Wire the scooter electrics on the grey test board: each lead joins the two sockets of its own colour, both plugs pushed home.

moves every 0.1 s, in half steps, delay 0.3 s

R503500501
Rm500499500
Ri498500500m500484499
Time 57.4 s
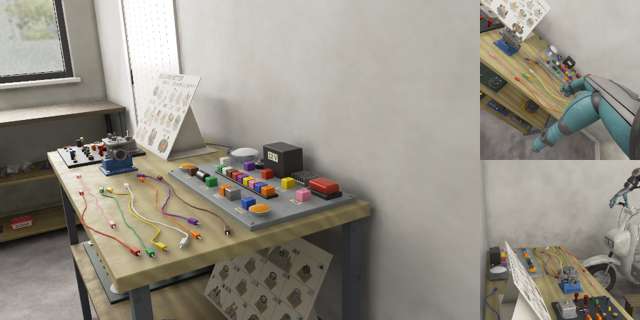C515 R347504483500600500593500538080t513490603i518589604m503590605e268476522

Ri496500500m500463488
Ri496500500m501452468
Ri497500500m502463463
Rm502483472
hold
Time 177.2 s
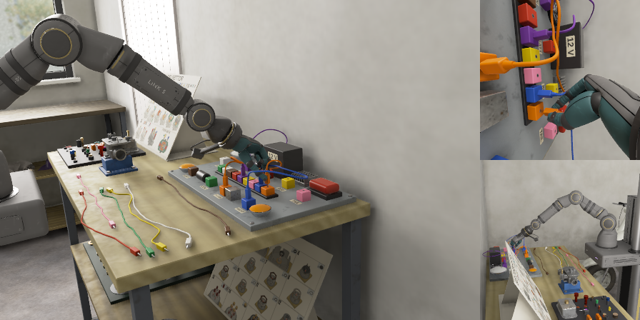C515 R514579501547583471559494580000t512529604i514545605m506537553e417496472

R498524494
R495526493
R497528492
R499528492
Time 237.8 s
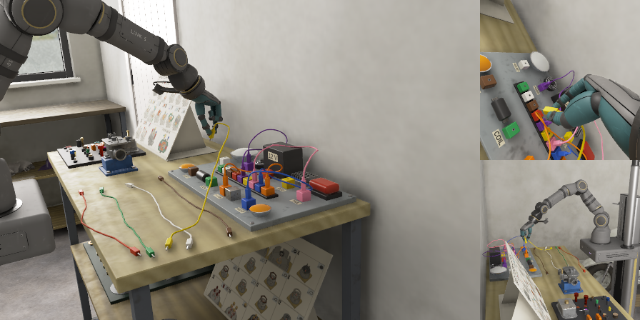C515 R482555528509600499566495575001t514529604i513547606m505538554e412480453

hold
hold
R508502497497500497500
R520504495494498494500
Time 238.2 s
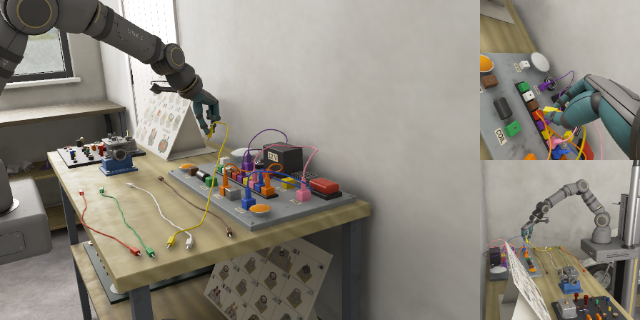C515 R481554528509600499566495575001t514529604i513547606m505538554e412480453

R538510493487498488500
R554514490483496483500
R568524487477496476500i501492498
R577534484471494472500t500509497i501491497
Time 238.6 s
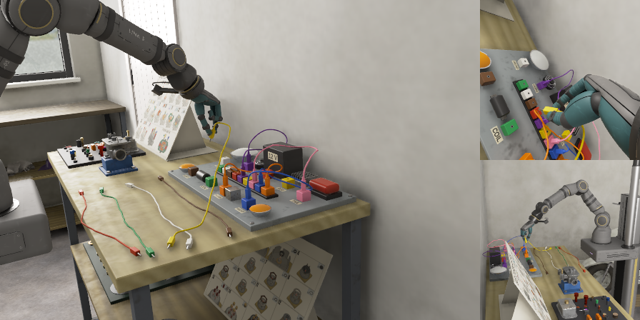C515 R484555527513599495565495576001t514529604i513547606m505538554e413481455

R575548484468494469500t501510497i502489496m500500499
R567558485468494469500t500511496i502488495
R544564491474496475500t501512496i503487495
R524560496483496481500t501514495i503486494
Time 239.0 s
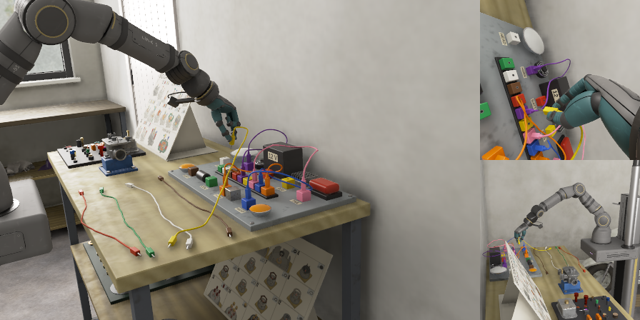C515 R498561524529593479562498579001t514529604i513547606m505538554e417486463

R508544499492498488500
R502526499t501512496i500488495
R499512498t501508498i499493498
R501504497t501506498i499494498
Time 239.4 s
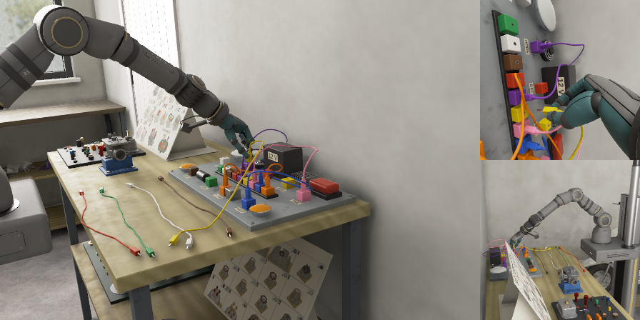C515 R505572523542585469560500580000t514529604i516546606m505537553e418492473

Rm500500501
hold
hold
R500502500
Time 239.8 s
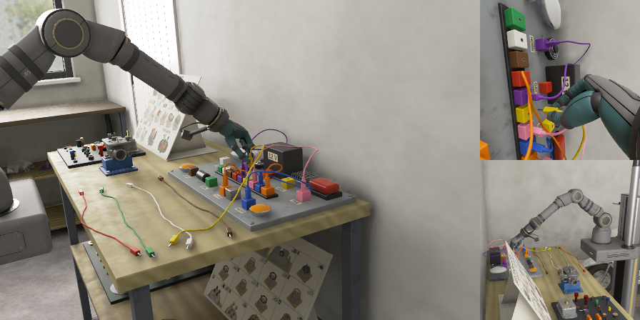C515 R505574523542585469560500580001t514529604i514547606m505537553e417492474

R500506500
R497512499501500496500
R497514497502500493500e482500527
R493510492505500490500e473494533
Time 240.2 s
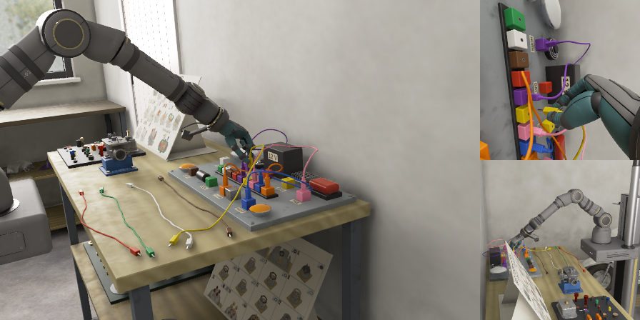C515 R505574523542585469560500580001t514529604i514547606m505537554e417492475

R489504487505500490500t500506498i501492497m500500501e469490528
R487502486e477490514
Re493492498
R498502494
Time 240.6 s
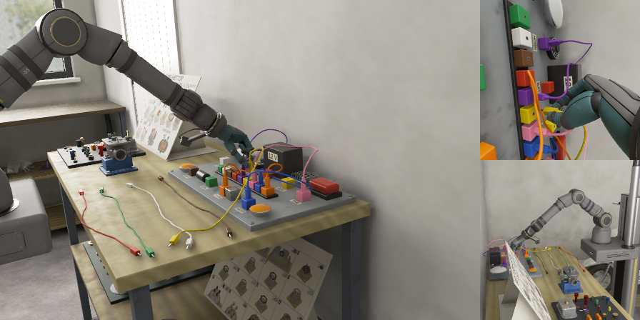C515 R504576522547583470559495580001t514529604i514547606m505537554e413492480

R503504497
R503506497
R504506499
R502506499
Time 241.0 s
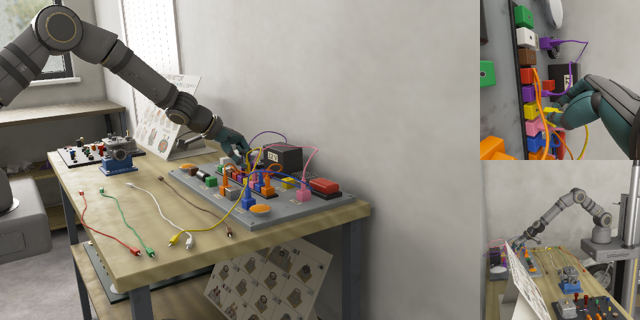C515 R503577520548583471559494580001t513528604i514546605m505537555e412491480

R502508499
hold
Rt500507498
R500502500t500509498i501491497m500500499
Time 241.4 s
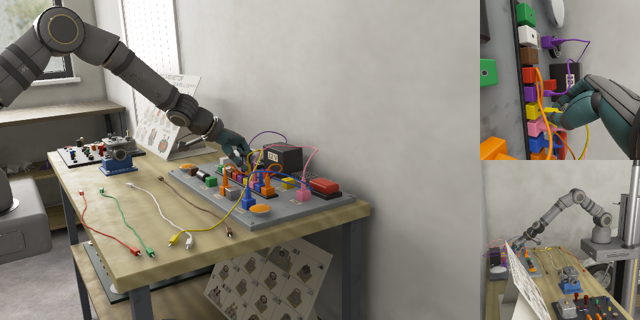C515 R503578520548583471560494580001t513528604i514546605m505537555e413492480

Rt501510497i502490496
Rt501511497i502488496m500500498
Rt502513496i503486495
R501496497t502514496
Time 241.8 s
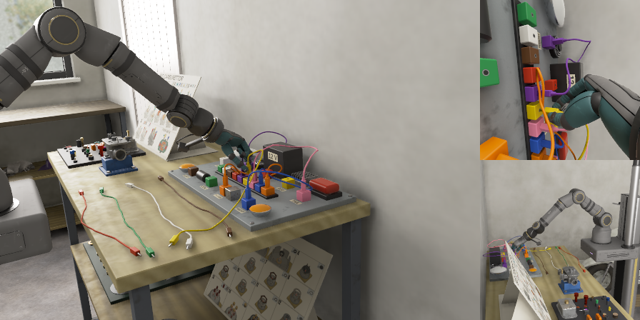C515 R503578520548583471560494580001t512529604i513547605m505538554e414492479

R501490497i502486494
Ri500485494
R499492498t501510497i500489496
R494496494t501507498i501493498
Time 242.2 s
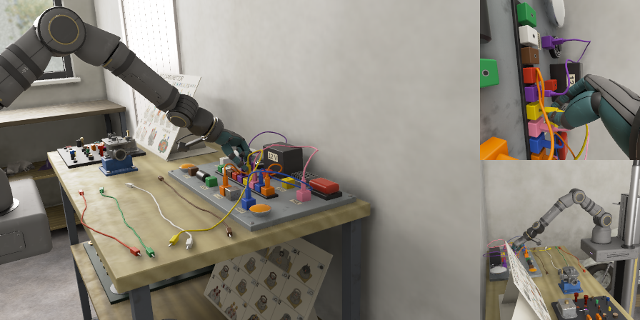C515 R503578520548583471560494580000t513529604i516547606m505537553e413491479

R489498487m500500501
R484500478
R483500474i501491497
R483502476
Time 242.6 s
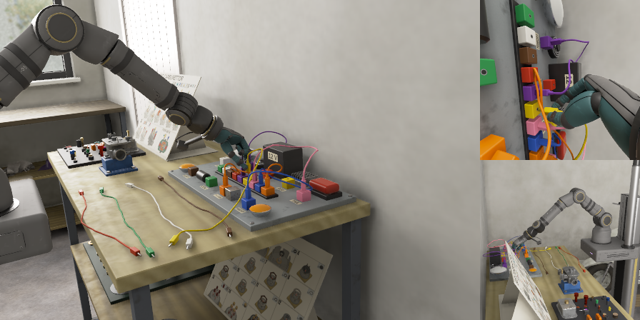C515 R502577519548583471560494580001t513529605i514547606m505537553e413490478

R485500482
R490502489
R495500493
R504498501
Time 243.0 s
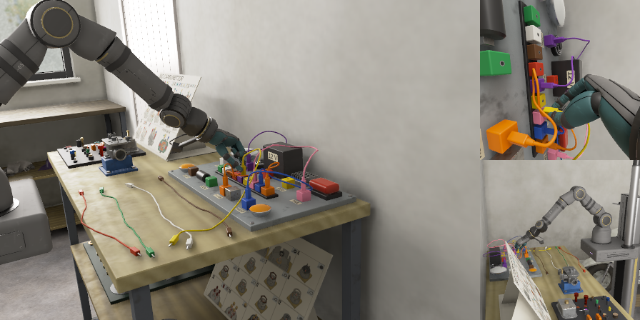C515 R499577515548583471560494580001t513529605i514547606m505537554e413487473

R512494511
R517494519
R519494525
R518496521
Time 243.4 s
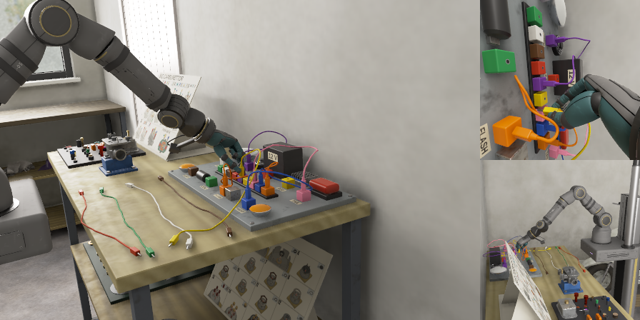C515 R499577515548583471560494580001t513529605i514547606m505537554e413487474

R515496518e492516530
R510498511
hold
hold
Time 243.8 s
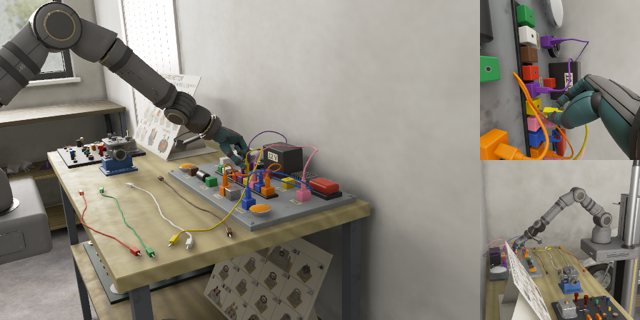C515 R502576519548583471560494580001t513529605i514547606m505537554e412490479

hold
R499498498502500499500
R497496499
R497500497503500497500
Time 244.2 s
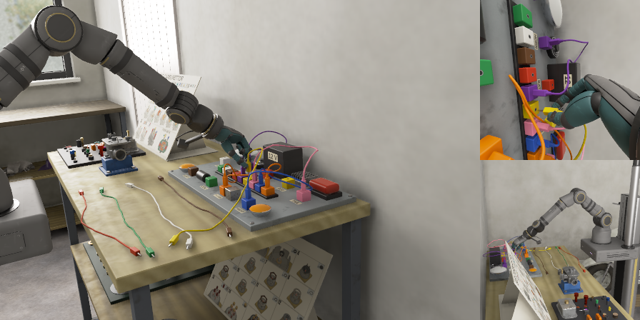C515 R503576520548583471560494580001t513529605i514547606m505537554e412491481

R497504499502500495500
R502508499
R503506501
R504506499
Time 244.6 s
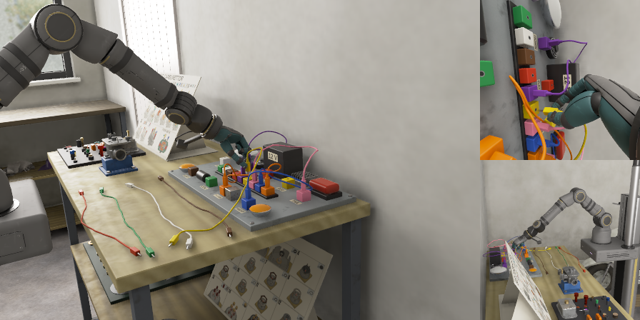C515 R503576520550582472559491580001t513529605i514547606m505537554e413490477

R504504499
R502508499
R500508500
R499508498t501508498m500500501
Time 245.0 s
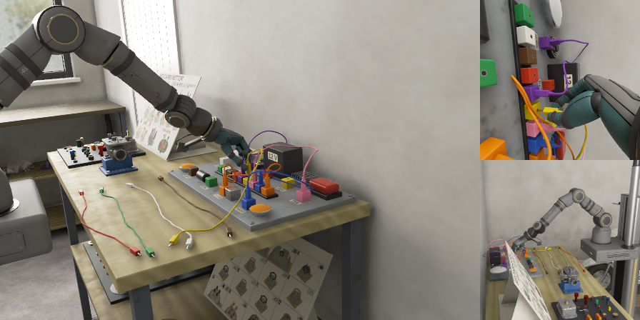C515 R503577520550582472559491580001t513529605i514547606m505537554e415491477

Rt501509497i501489496
Rt501511497i501488496m500500499
Rt502512496i502487495
Rt502513496i503485495
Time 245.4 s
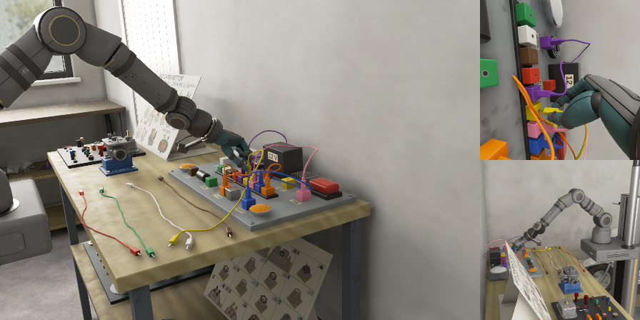C515 R503578520550582472559491580001t512529605i514547606m505537555e415491477

R501508497t503521492i504478490
R501514497t504527487i505471484
R501520496t504528487i504471483
R498522494
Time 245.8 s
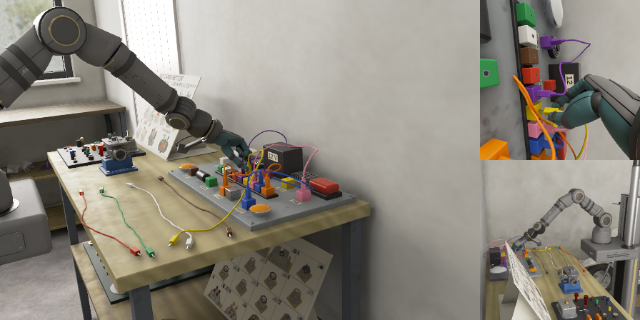C515 R503578521550582473559490580000t512530604i515547606m505537553e415491477

R499522492
R500524494i506471484
R499526492
R497528492
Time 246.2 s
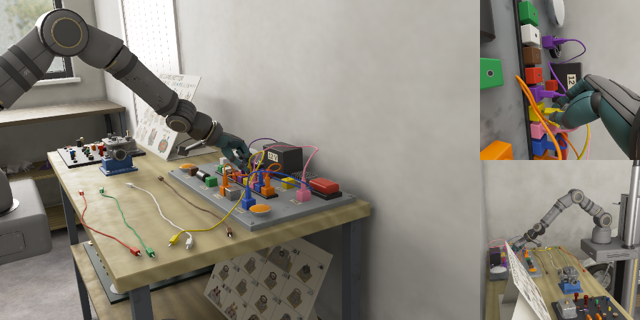C515 R503580521551582473559490580000t509531604i514546606m505537553e416492476

R497530492
R499530492
R499530492
R499530490
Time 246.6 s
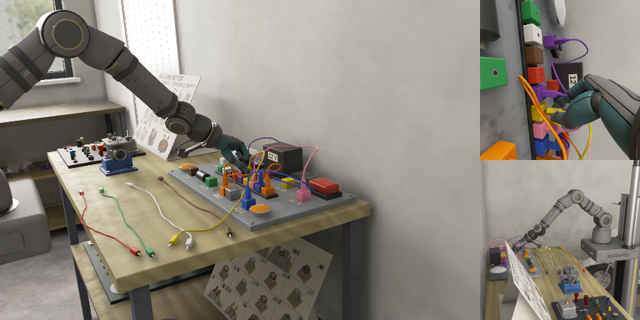C515 R503581520551582473560489580000t507532603i513547606m505537553e417493476

R499526492
R501520497
R500512500499498503500
R500506500
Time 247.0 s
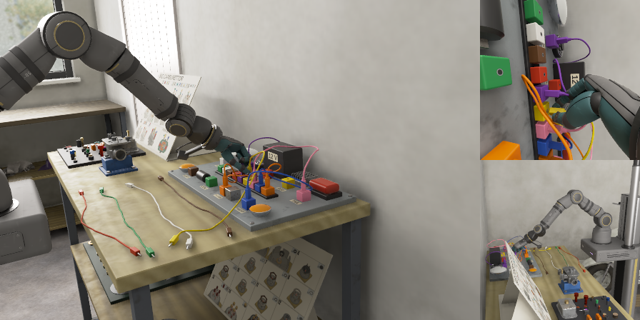C515 R503582520551582473560489580000t506533603i513547606m505537553e418493475

R502504499
hold
R499506498
hold
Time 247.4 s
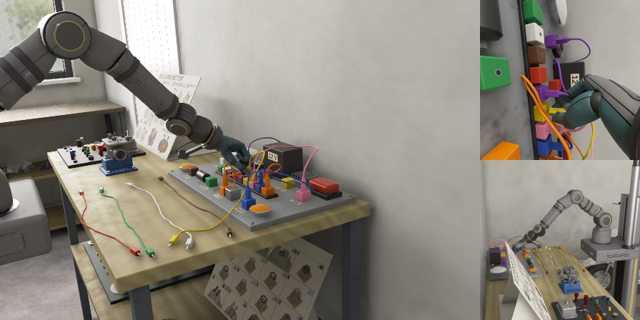C515 R503582520550582473560490580000t506532603i513547606m505537553e417493476

hold
R499502498
R499500498t508521491i505477488m500500501
Rt507506498i502493496m500498503
R499498498t506493500i500507499m500499506
R496494499t506491501i499510500
R491488505t505491501i498511500
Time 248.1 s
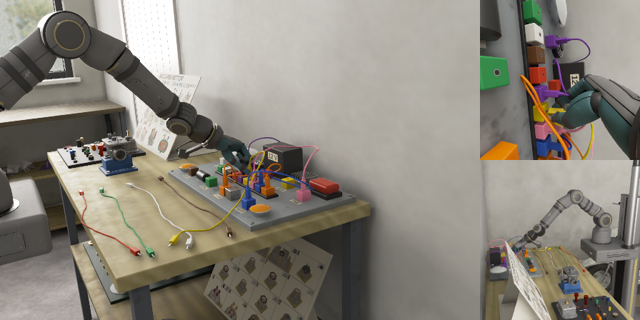C515 R503581520550582473559490580000t507531604i513546606m505537554e417493476

R488480508i499509500m500500502
R486476509t500498500i499506499m500500502
R491482503i500501500
Ri500498500m500500502
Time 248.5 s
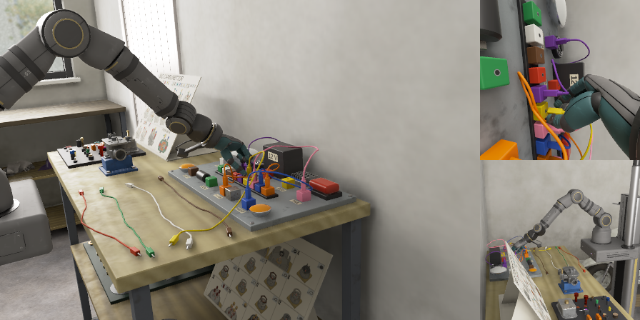C515 R502580521550582473559490580011t513523604i513557605m505536559e416492476

Rm500500502
Ri500497500
hold
R501500497501500502500
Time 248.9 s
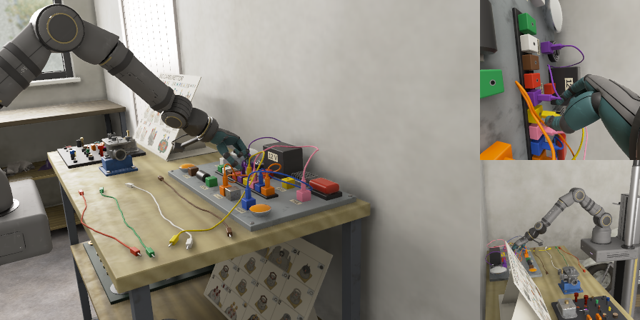C515 R500577522550582473559490580013t513522604i513559605m505536561e414490476

R501500497499498504500t500507499i501493499m500500499
R505500496501494508500t500501500i500498500m500501500
R508500493503490514500t500506499i501494499
R511502490505486520500t501513496i502486496m500500498
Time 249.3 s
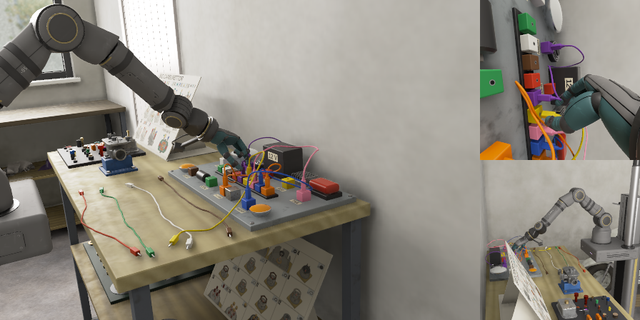C515 R501577522550583473559491580012t513522604i512557605m506536562e414490476

R514502491507482525500t500502500i500497500m499500500
R512502492505482526500t499496501i499503501m500500501
R510502492504484524500t499491502i499508502
R508504493503488520500t499493502m500500501
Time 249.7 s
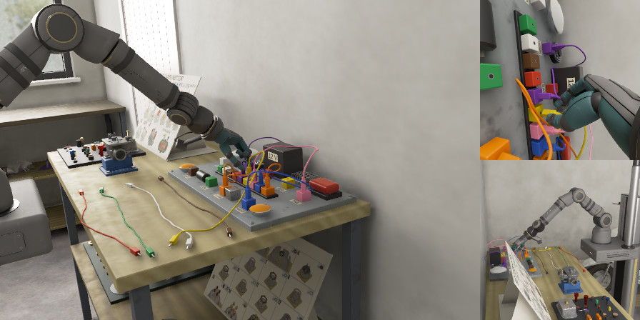C515 R502578521543587478554495584000t513531602i514549604m506537561e413491479

R504504494502492512500t500497501i500502500
R501504497502496506500
Rt500501500i500499500
hold
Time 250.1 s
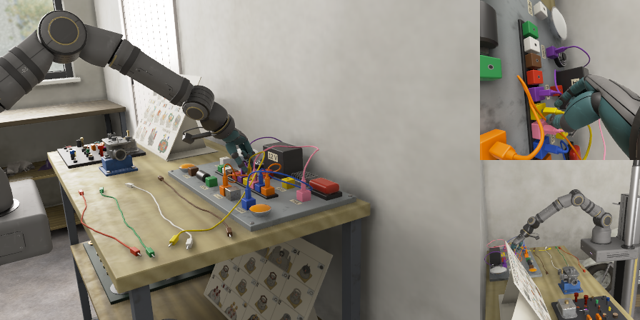C515 R503579520531593484546500589010t513523605i513555605m505537563e415495482

hold
Rt500506500i500495500
hold
Rt500506500i500495500
Rt500506500i501494500
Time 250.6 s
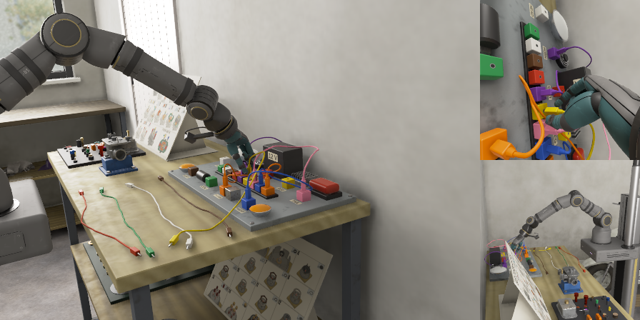C515 R503579520530594485545500589009t513524605i513555605m505537563e415495481

Rt500506500i501494500
Rt500507498i501493498
Rt502518492i503483492m500500498
Rt503528486i505473485m500500497
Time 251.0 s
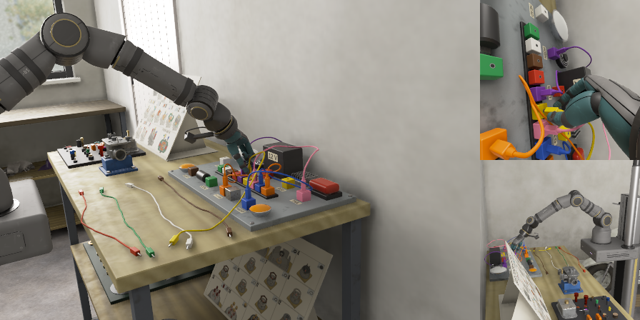C515 R503579520530594485545500589001t513529605i513550606m505537563e415495481

Rt504530484i506471483
Rt504530484i506471483m500500497
Rm500500497
hold
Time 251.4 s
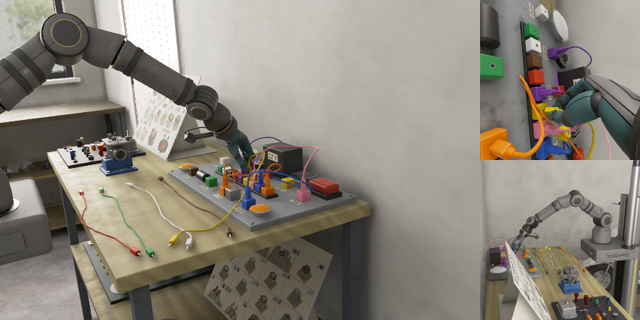C515 R503579520530594485545500589000t513531604i514548605m505537560e415495481

R499500498m500500497
R499504498
R499510496
R499514496m500500498
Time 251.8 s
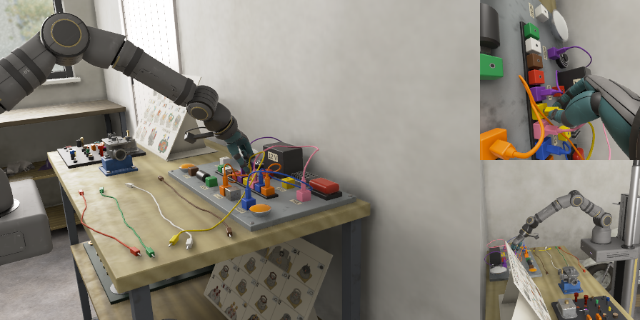C515 R503579520531594485545500589000t513532604i514548605m505537557e415495481

R501518496500494500500
R501522496499486503500
R500524494499488503500m500501498
R500526494499502503500
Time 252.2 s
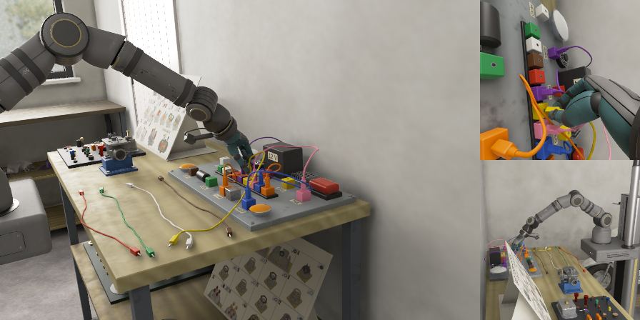C515 R503580520531594485544499590000t512532604i514548605m505537555e416495481

R500524494498518501500
R502526495498526501500
R502528493
R501528491499498503500
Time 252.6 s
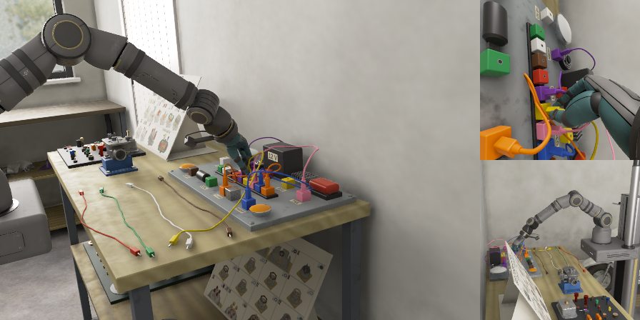C515 R503581520531594486544499590000t511533604i513549605m505538553e416496480

R502524493497488503500
R503518497497488503500
R504512501
R504506501
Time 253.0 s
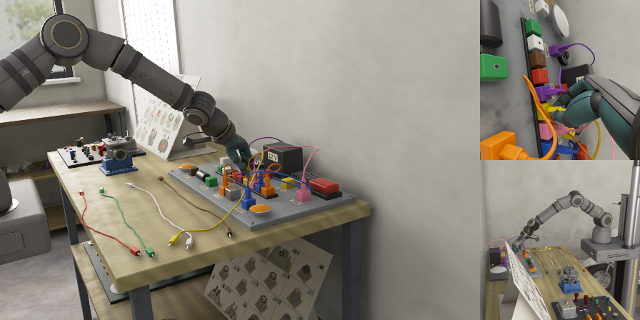C515 R503582519531594485547499588000t509533603i513549606m505538553e416496481

R504504499499500503500
hold
hold
R502506499t506528486i506471484
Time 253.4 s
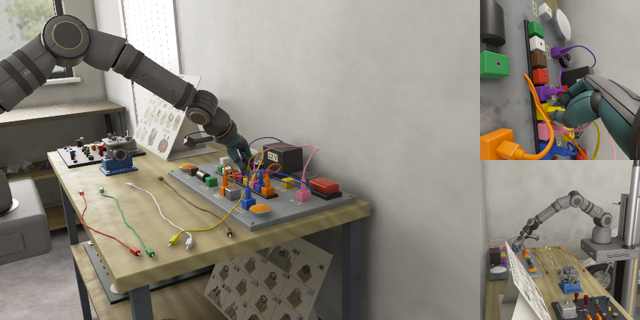C515 R503581520531594485545500589000t511532604i514548605m505538553e416496481

Rt505520491i504479490m500500502
Rt503503498i501495497m500499503
Rt502491501i499507500m500499508
Rt502490500i499509500m500499505
Rt502490501i499510501
Rt501494500m500500503
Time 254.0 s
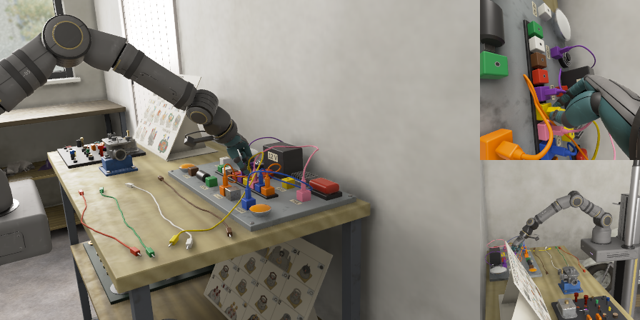C515 R503582520531594485545500589000t511530604i513549605m505537555e416496481

Ri500501500
Rt500499500m500500504
Rm500500504
Rm499501504
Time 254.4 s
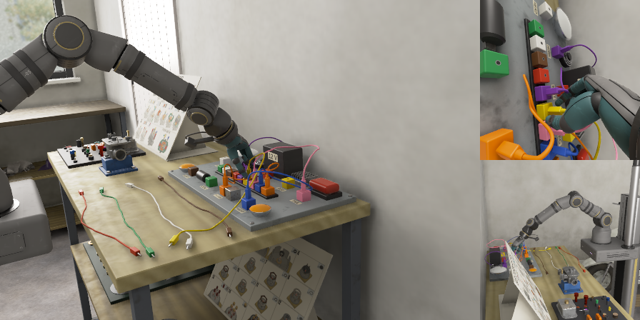C515 R503582520530594484545500589013t513521604i513558606m505536560e416496481

R502496499
R502488499
R499472498t499500500
R497452497e483476495
R491422493t500501500e470460492
R482402489m500500499
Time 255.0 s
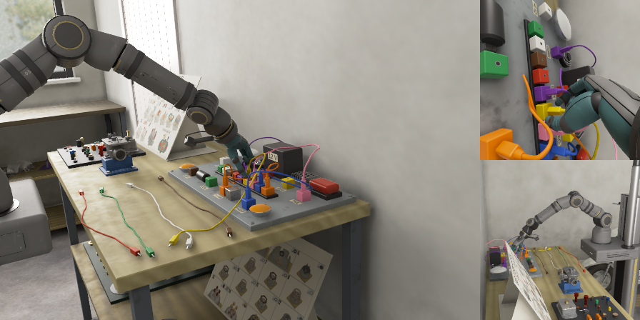C515 R503581520530594484545500589013t513521604i513557605m505537564e415495482

R476400487m501500498
R478414486
R485438488
R491460493
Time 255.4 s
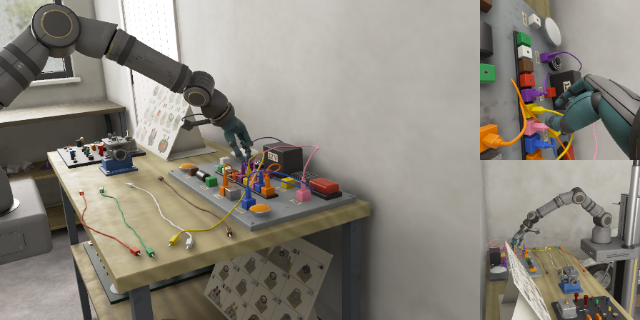C515 R501566519531594485545500590012t513522604i513557605m505537564e408487480

R494480496
hold
hold
hold
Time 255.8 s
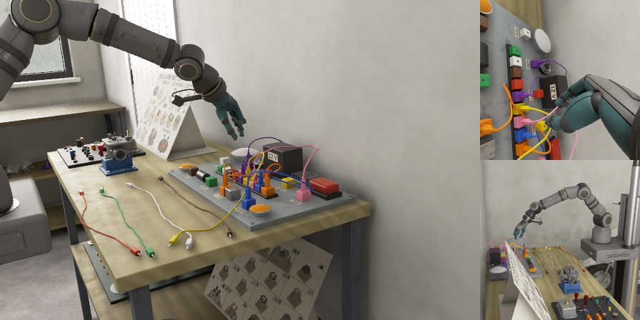C515 R498555517530594485545500589012t513522604i513557605m506537563e404483478

hold
R502500499
hold
R506500498499500496500
R513500494497498492500
R519500489497496486500
R528498484496496482500
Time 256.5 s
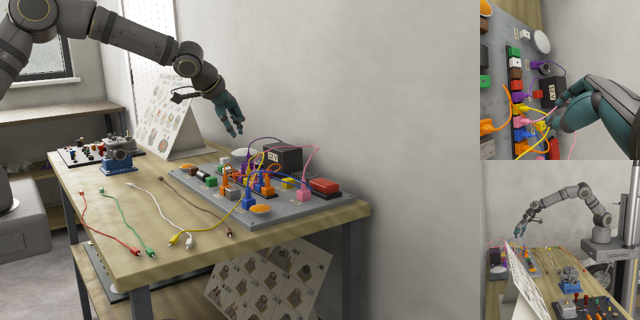C515 R498555517530594484545500589012t513522604i513557605m506537563e404483478

R537498479491496475500
R545498470486496471500e508506499
R549498459480498467500e509508501
R555496445475500464500e510508499
